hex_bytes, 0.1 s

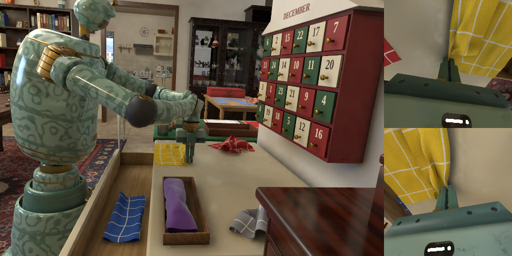R 10 352 1028, 0 100 0, 99 0 12, 4. L -11 354 1269, 0 100 -1, -99 0 -10, 3. Base. Camera 1118, 1 21 98, 100 -6 0

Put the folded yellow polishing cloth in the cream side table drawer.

8017F876B800800800FFF7FC82677380D802801F44800800800
